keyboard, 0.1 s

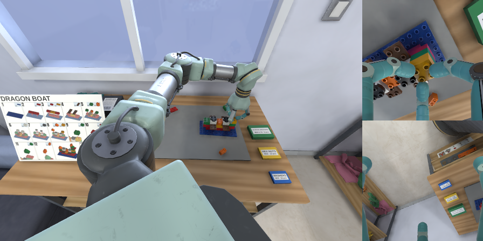R 423 229 -9, 0 100 0, -51 0 86, 142, tips 0 -82 147, 71 41 147, -71 41 147. L 256 518 509, -1 100 -1, 100 1 -9, 23, tips 0 19 132, 17 -10 132, -17 -10 132. Base. Head 59 46. Camera 610, 0 72 69, 100 0 0

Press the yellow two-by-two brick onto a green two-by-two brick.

L> x15
